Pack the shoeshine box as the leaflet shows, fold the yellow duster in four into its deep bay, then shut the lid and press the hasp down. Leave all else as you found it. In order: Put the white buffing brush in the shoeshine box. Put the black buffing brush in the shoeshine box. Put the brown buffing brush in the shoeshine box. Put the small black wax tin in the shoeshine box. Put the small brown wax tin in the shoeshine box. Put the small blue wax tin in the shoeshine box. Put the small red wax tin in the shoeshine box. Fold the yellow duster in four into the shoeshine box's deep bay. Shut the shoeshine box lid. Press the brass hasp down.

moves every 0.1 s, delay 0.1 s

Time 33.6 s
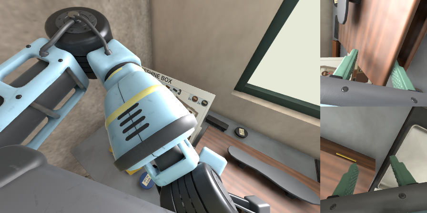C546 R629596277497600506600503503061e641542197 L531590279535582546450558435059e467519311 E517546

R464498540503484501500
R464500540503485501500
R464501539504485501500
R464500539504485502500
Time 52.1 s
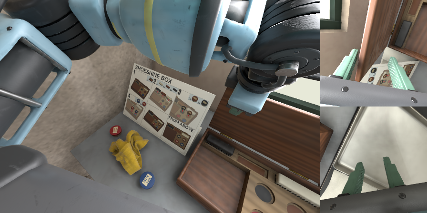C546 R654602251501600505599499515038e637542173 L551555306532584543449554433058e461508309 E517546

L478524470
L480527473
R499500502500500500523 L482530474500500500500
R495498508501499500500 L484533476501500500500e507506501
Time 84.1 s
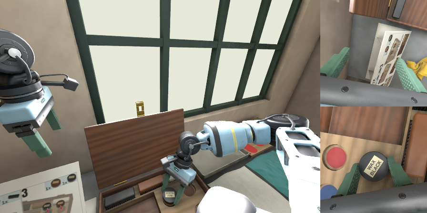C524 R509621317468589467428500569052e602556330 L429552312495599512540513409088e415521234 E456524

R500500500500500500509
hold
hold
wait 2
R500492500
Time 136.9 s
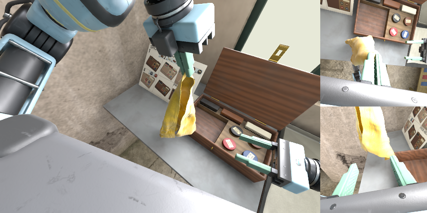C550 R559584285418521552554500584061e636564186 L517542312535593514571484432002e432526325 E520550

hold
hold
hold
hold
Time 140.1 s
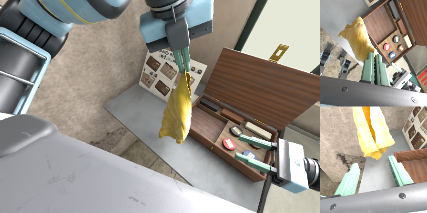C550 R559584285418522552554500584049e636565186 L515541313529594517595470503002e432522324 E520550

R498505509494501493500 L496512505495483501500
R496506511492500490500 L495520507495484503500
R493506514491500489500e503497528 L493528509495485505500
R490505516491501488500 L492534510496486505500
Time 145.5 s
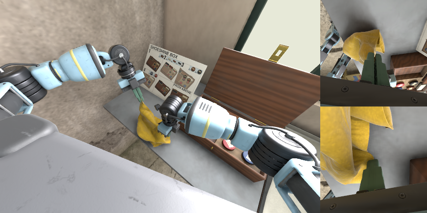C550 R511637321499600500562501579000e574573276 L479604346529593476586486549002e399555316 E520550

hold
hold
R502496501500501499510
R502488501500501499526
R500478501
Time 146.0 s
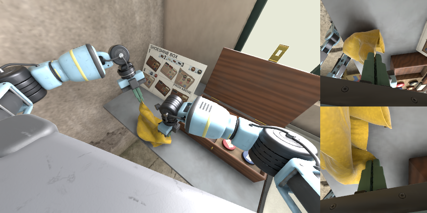C550 R511636320500600500562500578009e574572276 L479604346529593476586486549002e399555316 E520550

R500473500500500500520
R500475500
R500481500
R500489500
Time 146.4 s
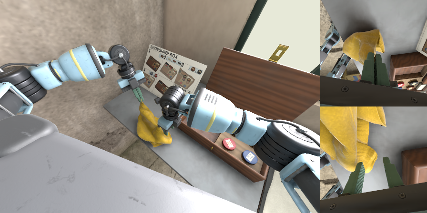C550 R511626321500600500562500578036e575567278 L479604346529593476586486549002e399555316 E520550

hold
hold
hold
R500507499500499500500
R500515498
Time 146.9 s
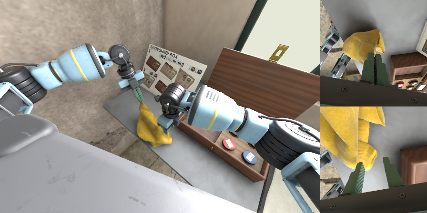C550 R511624321500600500562500578036e576566278 L479604346529593476586486549002e399555316 E520550

R500521497499498501500
R500523497499497502500
R500522497499498501500
R501517499
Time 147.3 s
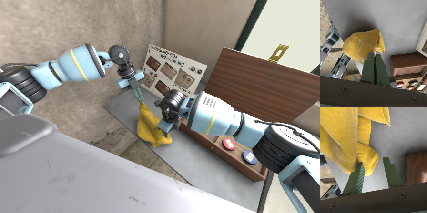C550 R511632320499600499560502580036e575570277 L479604346529593476586486549002e399555316 E520550

R500513500
R500510500
R500506500
R500506499500500500488
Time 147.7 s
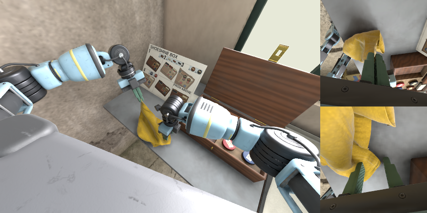C550 R511637320498600498559502580037e575573276 L479604346529593476586486549002e399555316 E520550

hold
R500506500500500499482
R501506500
R502506500501501499493
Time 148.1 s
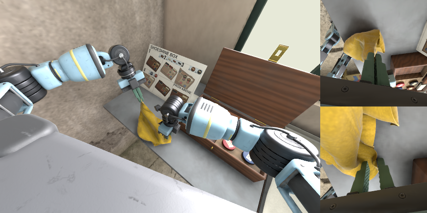C550 R511637319497600498559503581018e574573276 L479604346529593476586486549002e399555316 E520550

R501506499501501499493
hold
R502505500500500499495
hold
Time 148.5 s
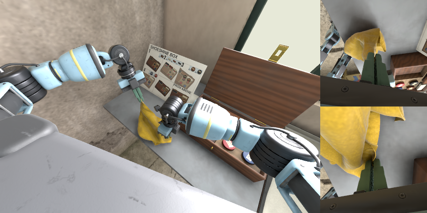C550 R510637319497600498559503580004e575573276 L479604346529593476586486549002e399555316 E520550

hold
R501496500 L498494501501499501500
R500486499501501500500 L496487501501499502500
R496471499503501502500 L494479501502498503500
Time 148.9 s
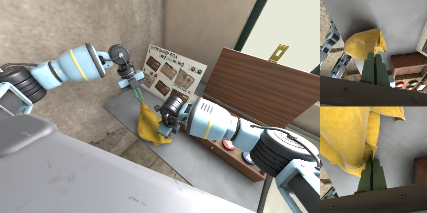C550 R510637319498600498559503581002e575573276 L479604346529593476586486549002e399554316 E520550

R494459499503501503500 L492473501502497503500
R494454499503501503500 L490469501502497503500e495483499
R494454499503501503500 L488468501503497504500e495481499
R493454498503502504500 L487468500503497505500
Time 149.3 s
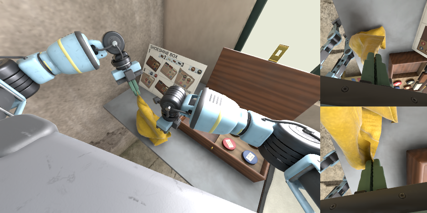C550 R508621318494600503561501580002e578566277 L475592347525595480585488552002e397549316 E520550

R492454496503502504500 L486468499503496504500
R491455494503501504500 L485468498503496504500
R489456492504501504500 L482470497503496505500
R488457491504502504500 L480472495503496505500
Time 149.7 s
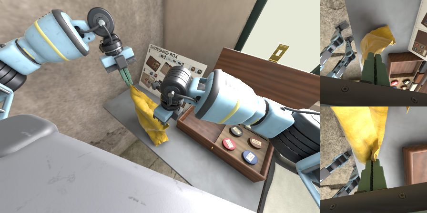C550 R505600316488599508562501578002e580558279 L468578346520597487583491556002e394542314 E520550

R487457489504502504500 L478473493503496505500
R485458487504501504500 L475476492503496505500
R484460486504501504500 L473480490504496505500
R482462484504502505500 L472484488504496505500
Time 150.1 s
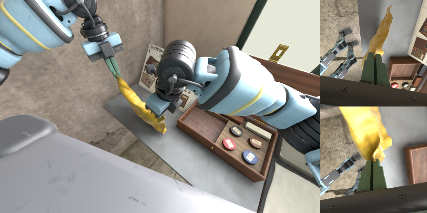C550 R499581311483597515564500577002e580549280 L459566344513599493580494560002e389537310 E520550

R480465480504502505500 L471487488503496505500
R478467477504502505500 L471490488503497505500
R478470477504502504500 L473492488503497504500
R482477481503501504500 L479495490502497503500
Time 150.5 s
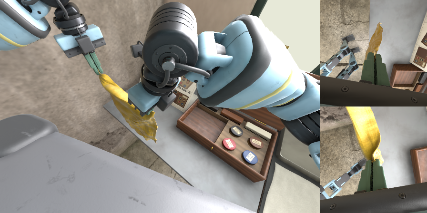C550 R491565302476595522566500575002e575542282 L446560339506600500577495564002e381535304 E520550

R488485487502500503500 L485497493501498503500
R495493494 L493499497
hold
L500500500
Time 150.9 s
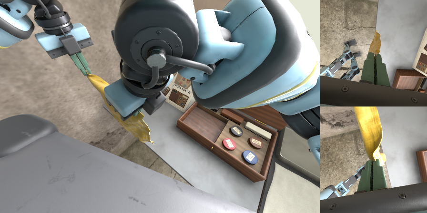C550 R485558296472593525567500574002e572537283 L439558335502600503575497566002e377535299 E520550

hold
hold
hold
hold
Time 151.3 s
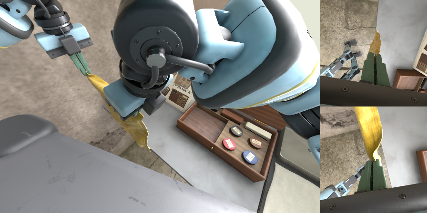C550 R485558296472593525567500574002e572537282 L439558335502600502575497566002e377535299 E520550

hold
hold
R499509500500501500500 L499509500
R498519499 L497519500499499502500
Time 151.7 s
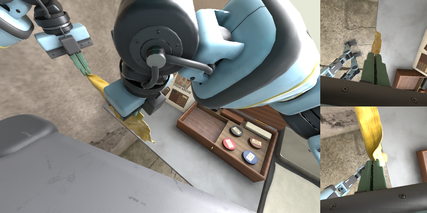C550 R485558296472593525567500574002e572537282 L439558335502600502575497566002e377535299 E520550

R497532499499500501500 L494531501497499503500
R496541499498500502500 L493540501496500503500
R495545498498500502500 L493545501496500504500e495509495
R496544499498500502500 L493545502496500504500e496507496
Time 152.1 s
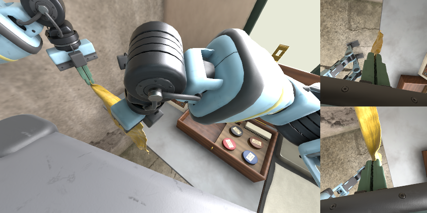C550 R484571296471593524567502574002e573546282 L437571335499600498575502566002e375539298 E520550

R500542502 L496542505497500503500
R505540507 L502540509
R513535516 L511535517502500499500
R520530523502500498500 L518530524504500497500
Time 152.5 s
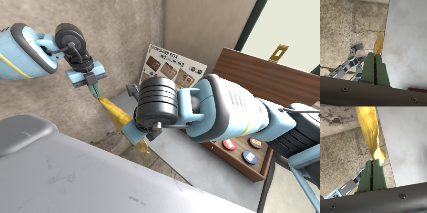C550 R484590297470593522567505574002e576557280 L436590338495600494575508566002e375543298 E520550

R524528527503500497500 L523528528506500496500
R525526528503500498500 L525526529507500495500
R526524530503500498500 L525524530507500495500
R527522531503500497500 L526522532506500495500
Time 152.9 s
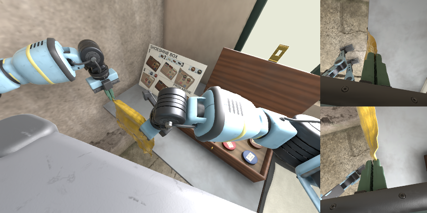C550 R493603308472593525567500574002e583563277 L445603349501600501575499566002e381547304 E520550

R527521531503500497500 L527521532506500495500e521508516
R527520531503500497500 L527520532506499495500e521508515
R528518532503500498500 L527517533506499495500e523509515
R528515532503500498500 L528514533506500495500
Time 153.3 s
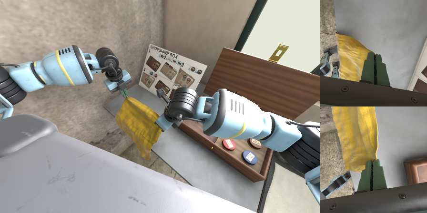C550 R505612322476593529567495574002e588565274 L457612363508599509574488566002e391551311 E520550

R528510533503500498500 L528509534506500496500
R527504531502500498500 L527503532504500497500
R523490526 L522490527
R518477520 L517477520
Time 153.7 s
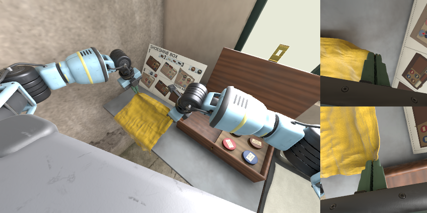C550 R517616336478592532567490574002e591565273 L469617377514598516573479565002e404555318 E520550

R512475513500501500500 L511475512500500501500
R507481508499500500500 L506480507
R503489504 L503490504
R500496501500500500500
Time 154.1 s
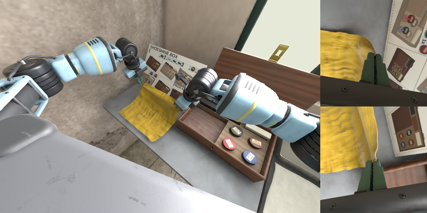C550 R523607343478592532567491574002e592560274 L475607384514598516574479564002e411552322 E520550

hold
hold
hold
hold
R494502495 L494501495
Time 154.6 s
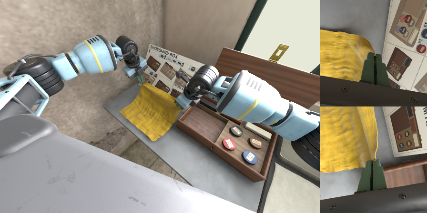C550 R523606343478592532567491574002e592559274 L475606384514598516574479564002e412552322 E520550

R488504490 L487502490
R482506485 L480504485
R478507482 L476505481
R477509480 L476507479
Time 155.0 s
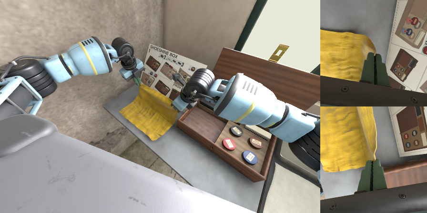C550 R519607341478592532567491574002e591560274 L472607381514598516574479564002e405552319 E520550

R478511480 L478510480501500499500
R480514481501500499500 L479514481502500498500
R481516481 L480516481502500498500e474500482
R482518481501500499500 L482518482503500498500
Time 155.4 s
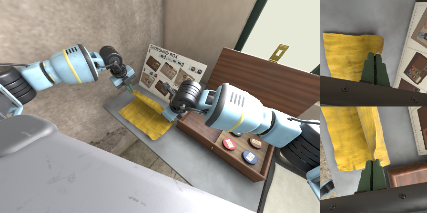C550 R510612332478592532567490574002e588564275 L461611372515597518573477564002e392553312 E520550

R484518483502500498500 L484520483504500497500
R486520484 L485522484503500497500
R486519485502500498500 L486520485503500497500
R488520486 L488519487503500498500
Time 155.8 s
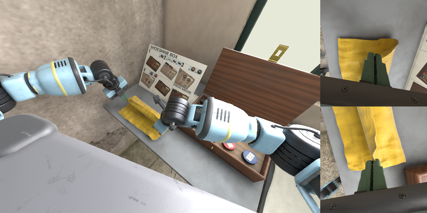C550 R501621324480592534567487573002e584569275 L453621363519596522572471563002e383554304 E520550

R490519487501500499500 L489519488503500498500
R491518488501500499500 L491519489503500498500
R492517490502500499500 L491519490503500498500
R493516492 L492516492502500498500
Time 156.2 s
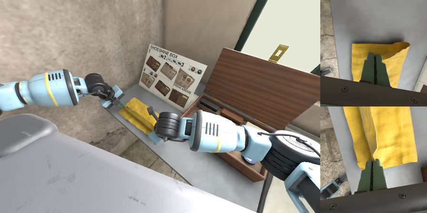C550 R497629318482591536567485573002e580574274 L449628358522594526571466562002e377555299 E520550

R494513494501500499522 L494512494501500498522
R497507496 L497507497
hold
R500500500
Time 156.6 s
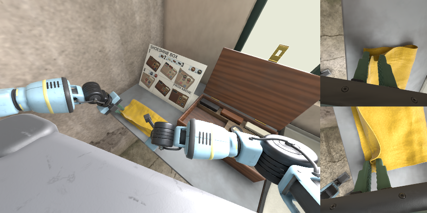C550 R494635315483591538566482573018e577578273 L446635355525593528570463561024e375556296 E520550

hold
hold
R500498500 L500499500
R502492498 L498491498
R503484496500501500500 L497482497500501501500
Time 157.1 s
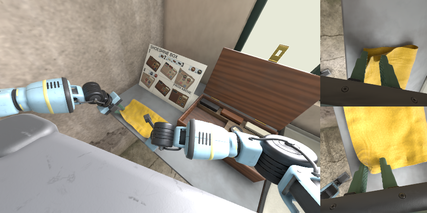C550 R494635315483591538566482573024e577578273 L446635355525593528570463561024e375556296 E520550

R504479496499505500500 L499478498500506502500
R505479498497510501500 L500479499500512504503
R505484500494518502500 L501484501499520506500
R505489501492526503510 L503488503499528508512
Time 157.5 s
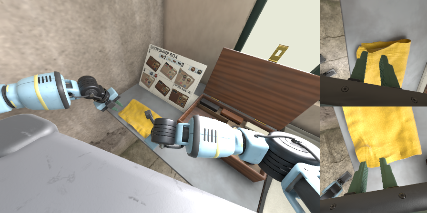C550 R495628314485591538570483569024e579575274 L445628354524593527575464556024e373553295 E520550

R504493502492530503500 L504492504499532510500e511497514
R505493503492531503517 L504494505499533510510
R505494503491531503500 L506494506499533510500
R504495504491531503505 L506495507499532510500
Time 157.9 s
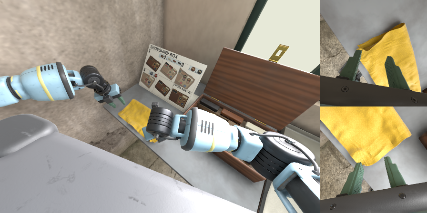C550 R498622314495595530594495533045e574577274 L446622356521597514596477514049e377552299 E520550

R503496505491531503500 L507497509498532510500
R504498507492531503500 L508499511498532510500
R504498508492531503500 L509500512499532510500
R503499508492530503500 L508500512500529509500
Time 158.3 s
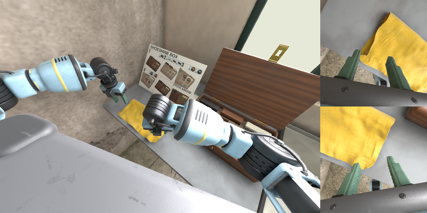C550 R500621316502598517599501486050e568578275 L449621360510599503594491466049e386553308 E520550

R502500508492529503500e492494504 L507501510500522507500
R502501508492526503500e496489506 L505501507499515505500e514497510
R502500508494521502500 L502501504500508502500
R501500506497514502500 L501500501500503500500
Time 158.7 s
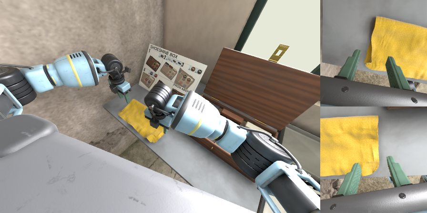C550 R501620320501600504583501445050e564576276 L452621364500600500577500436049e395553314 E520550

R500500502498507501500
L500500500
hold
hold
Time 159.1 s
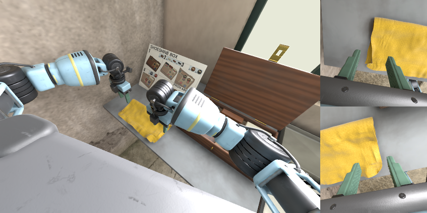C550 R501620321500600499575500434050e563576276 L453621364500600500575500434049e395553314 E520550

R500507501501500500500 L500507499
R499514501501500501500 L501514497
R498520500501500501500 L501520495499500499500
R498523500502500501500 L502522494
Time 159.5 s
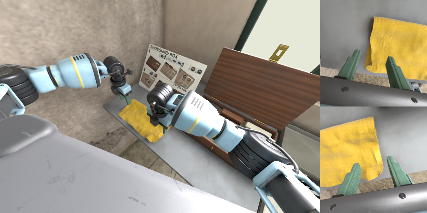C550 R501624322499600500575501434050e563577276 L453625363501600500575499434049e395554314 E520550

R499523500 L501522496
R500520500501500501500 L501521498
R500517500 L500517499
R500514500 L499514500
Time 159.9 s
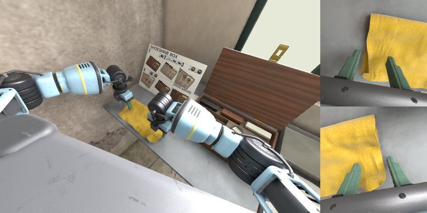C550 R500634322498600502575503434050e563582273 L453634362501600499575498434049e396558314 E520550

R500510500 L499511500
R500508500 L500509500
R500505500 L500505500
R500505500500500500484 L500502500500499500485
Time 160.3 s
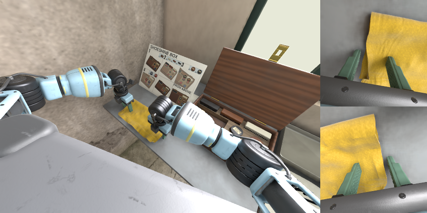C550 R500637322498600503575503434050e562583273 L453638362501600499575498434049e397560314 E520550

R499505501 L501502499
R498505502499500499477 L503502498499500500471
R498505503499500499500 L502502498
R499505502499500499490 L502502498500500500490
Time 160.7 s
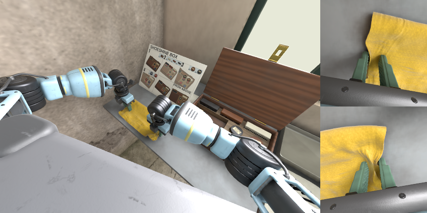C550 R499637323497600503575504434019e561583273 L454638361502600498575497434018e397560314 E520550

R498505502499500499491 L503502498501500500491
R499505502499500499494 L502502498501500501494
R499504502
L500501500
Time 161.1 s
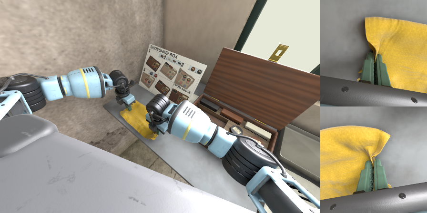C550 R498637324498600503575504434005e559582274 L456638360502600499575498434003e397560314 E520550

hold
hold
R501497501500500500490 L500494501
R502489503 L501486501
R502475505 L503474503
